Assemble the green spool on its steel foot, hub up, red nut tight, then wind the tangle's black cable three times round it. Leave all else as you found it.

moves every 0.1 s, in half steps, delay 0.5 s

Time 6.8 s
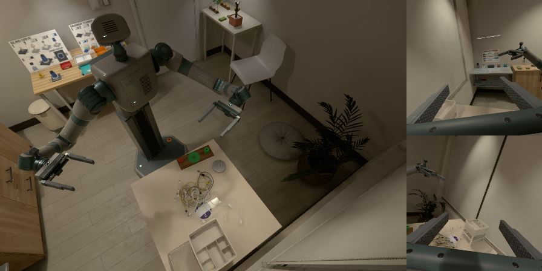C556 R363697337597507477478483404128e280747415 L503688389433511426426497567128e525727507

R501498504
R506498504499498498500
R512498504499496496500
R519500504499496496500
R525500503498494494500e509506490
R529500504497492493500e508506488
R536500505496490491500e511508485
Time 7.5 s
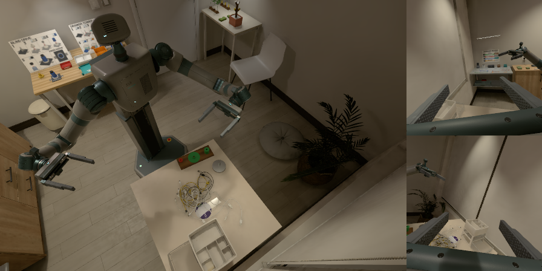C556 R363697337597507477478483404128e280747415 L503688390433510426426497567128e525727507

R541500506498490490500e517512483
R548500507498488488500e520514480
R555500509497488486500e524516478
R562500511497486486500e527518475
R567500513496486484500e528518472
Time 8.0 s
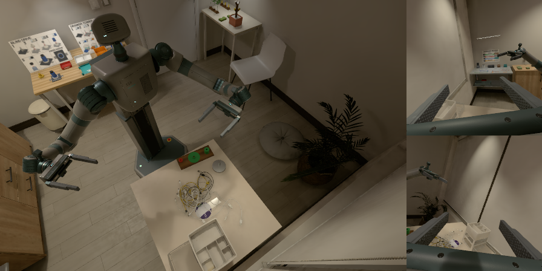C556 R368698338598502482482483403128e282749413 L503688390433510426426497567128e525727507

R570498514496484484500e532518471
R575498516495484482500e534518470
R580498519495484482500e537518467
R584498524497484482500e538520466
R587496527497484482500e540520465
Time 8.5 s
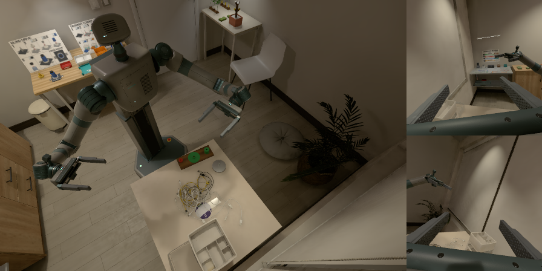C556 R380698339599493491490482402128e287752409 L503688390433510426426497567128e525727507

R591494532497484480500e543518462
R595494535497482480500e545518461
R596496538499482481500e547516461
R600496543499482481500e549514460
R601496547500484483500e551514459
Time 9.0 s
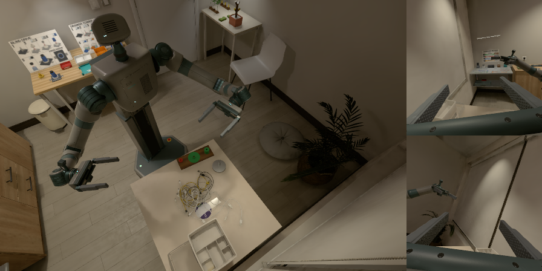C556 R397698342598480503499480402128e295756402 L503688390433510426426497567128e525727507

R604496552500484483500e552512457
R603498557501484485500e552510457
R603500563501484487500e552508457
R602504570500484489500e554506456
R602506577500486489500e554504456
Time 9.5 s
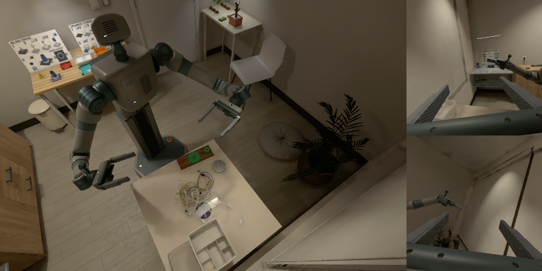C556 R418697349593466515508479403128e305760395 L503688390433510426426497567128e525727507

R600510582499486492500e554502456
R597514587500486494500e554500456
R593518593499486498500e554496456
R590524596498486501500e553494454
R586528602496486501500e553492454
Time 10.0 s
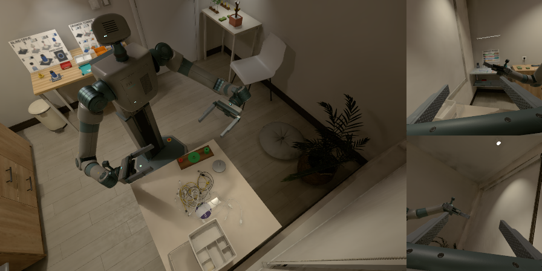C556 R440698362586456526517478404128e316762386 L503688390433510426426497567128e525727507

R581534606495488504500e553490454
R574540609494488507500e551486455
R566548612493488509500e549484455
R560554612493488509500e549482455
R555558610492488512500e552482457
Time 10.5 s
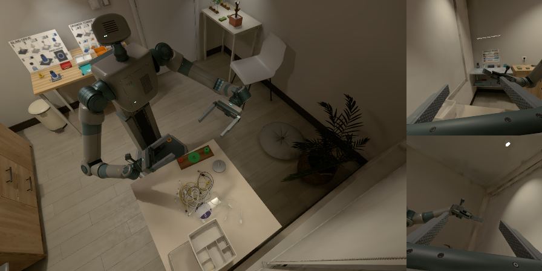C556 R460701380582454534526477406128e327762378 L503688390433510426426497567128e525727508

R553560604493488515500e554480456
R552562598495490519500e556476455
R551564590498492522500e561474453
R552568581502492527500e566472453
R555572571503494531500e569468452
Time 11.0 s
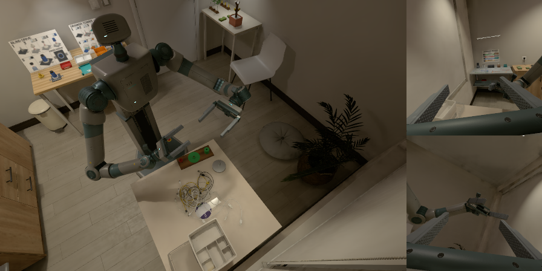C556 R473710401581458542534475409128e335761372 L503688390433510426426497567128e525727508

R556578562503494535500
R553584555502496540500
R548592548501496542500
R542598542497498544500
R535604536496500545500e572454458
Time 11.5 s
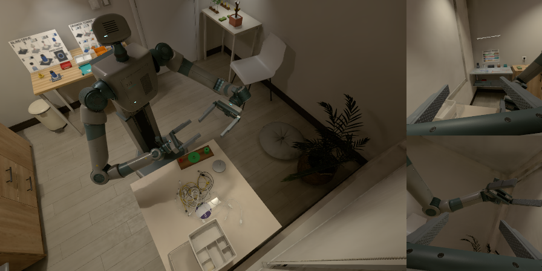C556 R486724421583471547543481412128e350756363 L503688390433510426426497567128e525727508

R524606529491500544500e567454462
R515608522489500543500
R508608514486500542500
R500606506485502540500
R493602498483502539500e551452472
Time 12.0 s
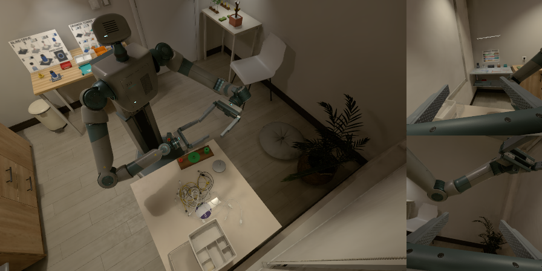C556 R496744431587495549549495413128e364749355 L503688390433510426426497567128e525727508

R486596492482502537500
R483588489482502532500
R482580486484502530500
R480570482484502525500
R482560481485502523500
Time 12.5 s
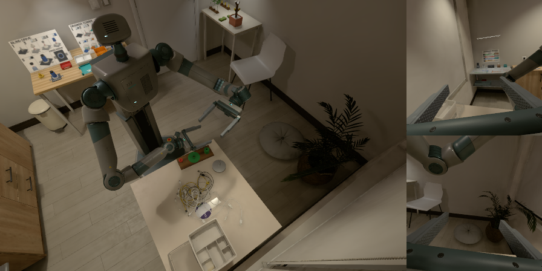C556 R499766433585524547548502412128e375741349 L503688390433510426426497567128e525727508

R482552481486502520500
R483542483489502517500
R486534486492502514500
R488524490494500511500
R492514495
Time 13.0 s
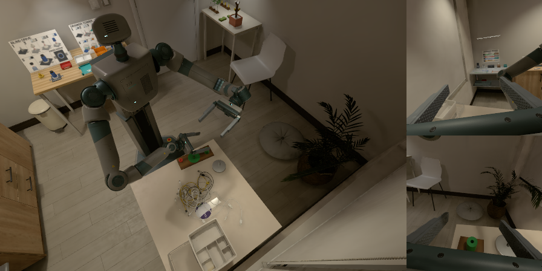C556 R495783430578546542546501411128e381734345 L503688390433510426426497567128e525727508

R495506498497500503500
hold
hold
R498498501
hold
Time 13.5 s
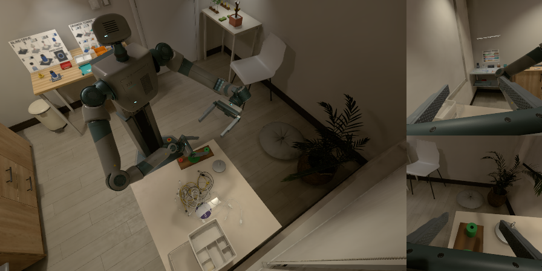C556 R493790427574556538545500411128e385730344 L503688390433510426426497567128e525727508

hold
hold
hold
R496496501
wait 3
R501520504500500500474
R507544508500500500460
R513568512500500500460
R520576512500500500474
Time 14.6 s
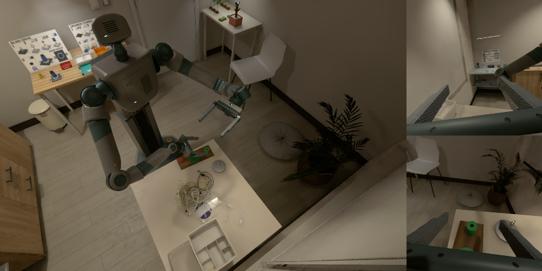C556 R492790427574556538545500411128e385730344 L503688390433510426426497567128e525727508

R523578515
R527572515
R528564517
R527552515
R525542516
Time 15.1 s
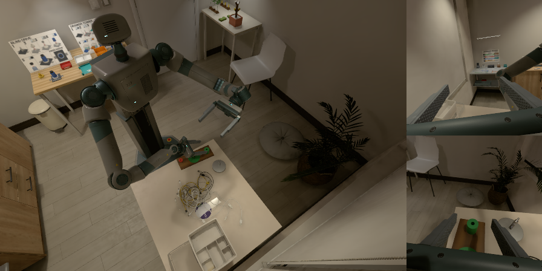C556 R494797428574556538545500411073e385733346 L503688390433510426426497567128e525727508

R521532511
R514520508
hold
hold
R498500501499500498460
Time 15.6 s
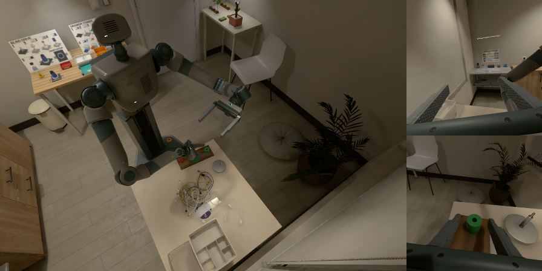C556 R501812432573556538546501411070e390742356 L503688390433510426426497567128e525727508

R498498501499500498460
R498498501500500500460
R498498501500500500490
R498498501500500500490
R496498501500500500490
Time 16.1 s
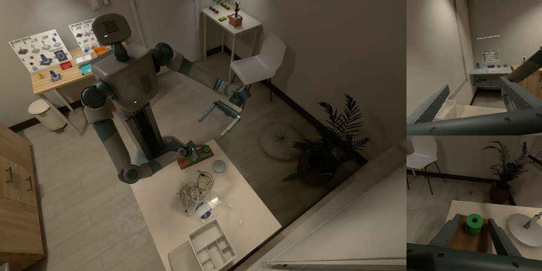C556 R503815433573556538545500411068e392744358 L503688390433510426426497567128e525727508

hold
R498498501
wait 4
R498466501e502488489
R501434497500502500500
R512404480500510500500
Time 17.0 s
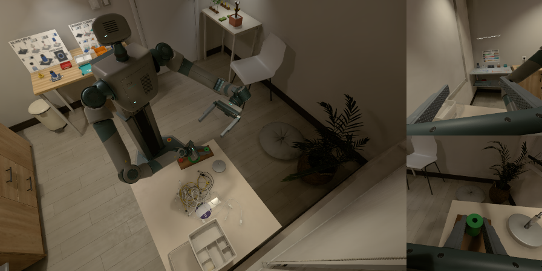C556 R503815433574556538545500411037e392744358 L503688390433510426426497567128e525727508

R524396463500520500500
R532410449500526500500
R534434449499526498500
R522462464499520498500
R512482480
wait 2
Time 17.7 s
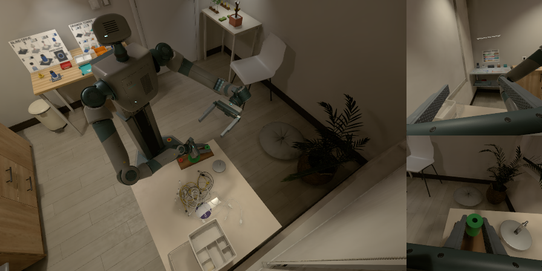C556 R505801429576556533539500408037e393738353 L503688390433510426426497567128e525727508

hold
R513498482
R528498461
R541498444
R546500435
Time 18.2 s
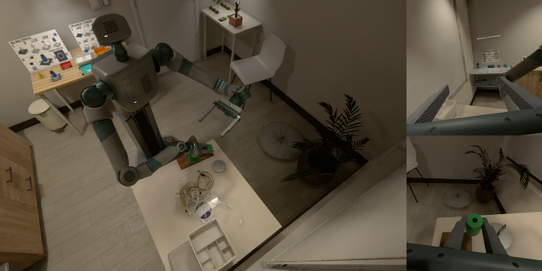C556 R509795423579556524529500404037e392738353 L503688390433510426426497567128e525727508

R548498430
R550498429
R546498435e532460490
R541498444500500500500e529466493
R526504462
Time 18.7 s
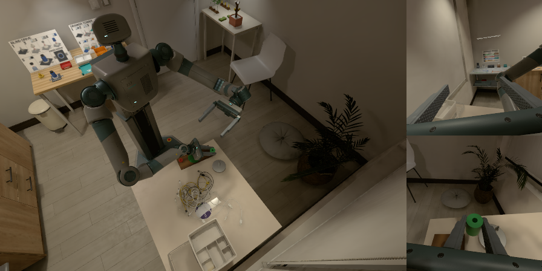C556 R515795416579556524529500404037e395734351 L503688390433510426426497567128e525727508

R512512480
R502518493
R497522499
R498524501
R498528501
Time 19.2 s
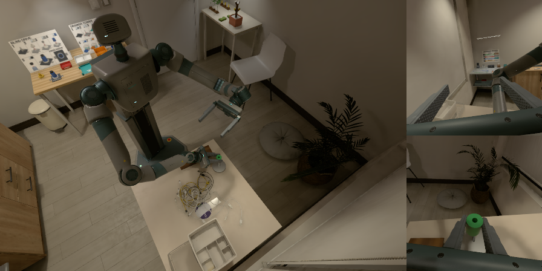C556 R524795403579556524529500404037e401726348 L503688390433510426426497567128e525727508

R498534501
R498542501
R497552499
R498558501
R498556501
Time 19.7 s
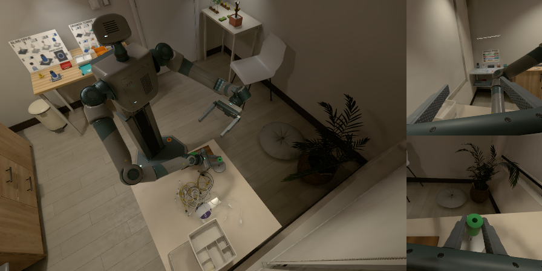C556 R525800402579556524529500404037e401729350 L503688390433510426426497567128e525727508

R498544501
R497528499
hold
hold
hold
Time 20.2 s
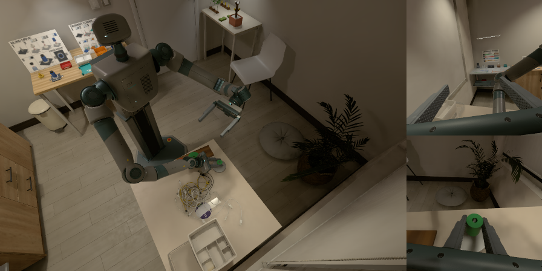C556 R525811402579556524529500404037e401735355 L503688390433510426426497567128e525727508

hold
R498504501500500500525
hold
hold
hold
R494492500
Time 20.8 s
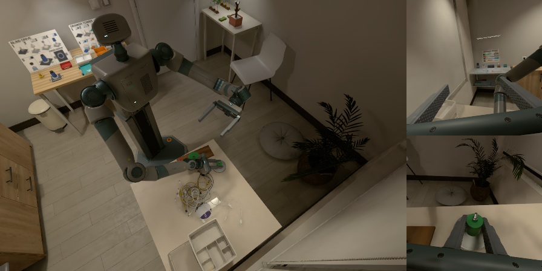C556 R525814402579556525529500404037e401737357 L503688390433510426426497567128e525727508

R481470496
R465446492
R436428495
R410426505500498500496e427472442
R388442519500496500500e411486451
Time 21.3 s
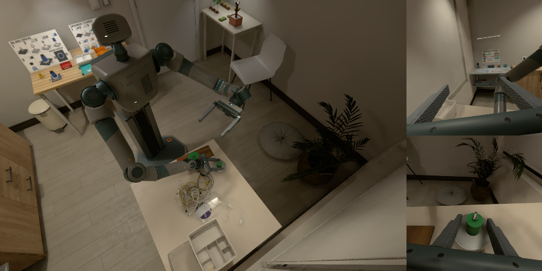C556 R525815402579556525530500404062e401737357 L503688390433510426426497567128e525727508

R373462531501494502500e402500462
R366476541501492502497e398510473
R363484544501492502495e396512480
R363486544500492500500
R363488544500494500497
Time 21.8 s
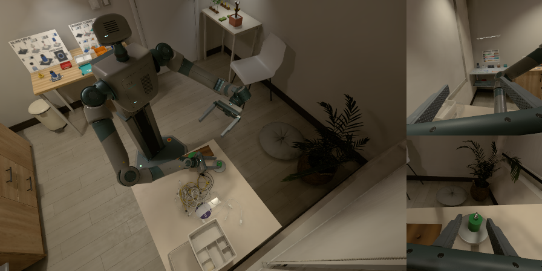C556 R516805401579556524529500404058e393733349 L503688390433510426426497567128e525727508

R367494544500494500500
R380506544500494500500
R421528534
R467546525500496500500
R495540515
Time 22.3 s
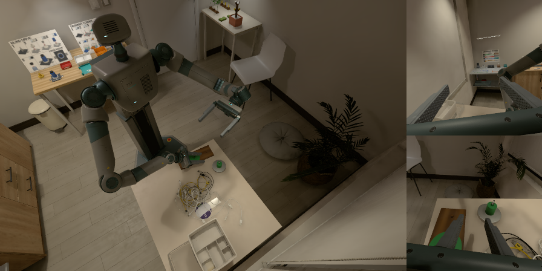C556 R487799410577557528534500406050e367735343 L503688390433510426426497567128e525727508

R505524507
R501508504
hold
hold
hold
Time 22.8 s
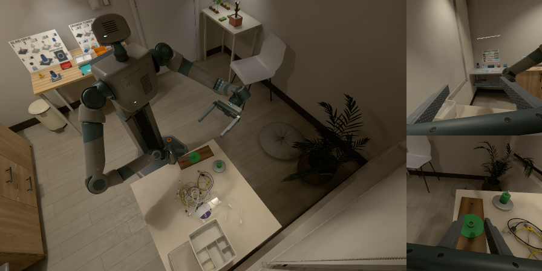C556 R469803417576557530537500407050e355739345 L503688390433510426426497567128e525727508

R511516506
R524532512
R531544518
R532544518
R527540515
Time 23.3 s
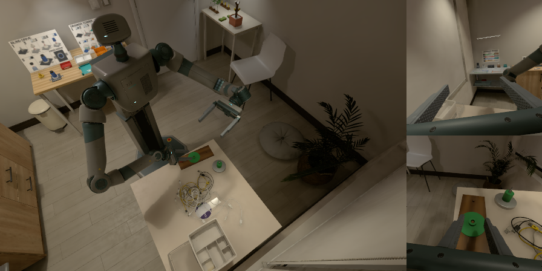C556 R469805417576557530537500407050e356740346 L503688390433510426426497567128e525727508

R524534512
R514522508
hold
hold
R498500501500500500460
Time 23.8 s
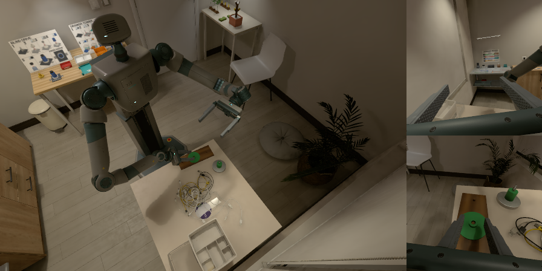C556 R475813420576557531537500407050e361745350 L503688390433510426426497567128e525727508

R498498501500500500460
R498498501500500500464
hold
hold
hold
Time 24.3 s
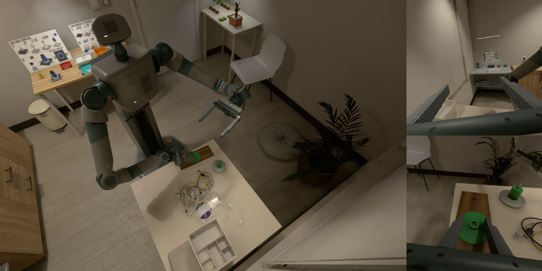C556 R477816421576557530537500407050e363747352 L503688390433510426426497567128e525727508

R498470501
R504440499
R522414491500502500500e528458468
R547408482500504500500e547454467
R578420468500508500500e567456474
R596438461500510500500e581460482
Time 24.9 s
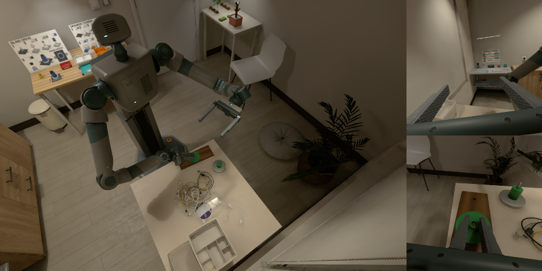C556 R477815421576557530537500407025e363746352 L503688390433510426426497567128e525727508

R596456461500510500500e578466492
R580468467500508500500e565472497
R550480479e542482499
Re522492500
hold
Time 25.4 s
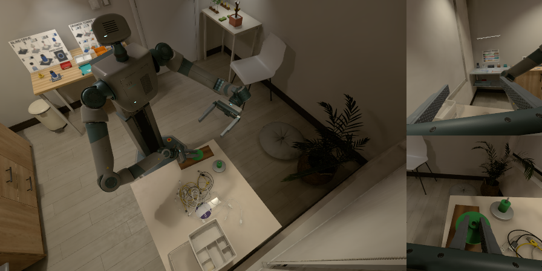C556 R488800416577557528534500406025e372738346 L503688390433510426426497567128e525727508

R500496500
hold
hold
R522498491
R545498483
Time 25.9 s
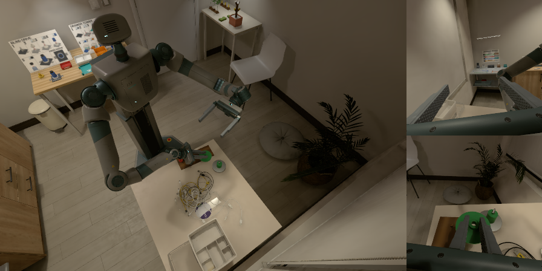C556 R499796412578558525530500405025e380734345 L503688390433510426426497567128e525727508

R567500472
R574500470
R580498467
R580498467
R575498471
R563498474
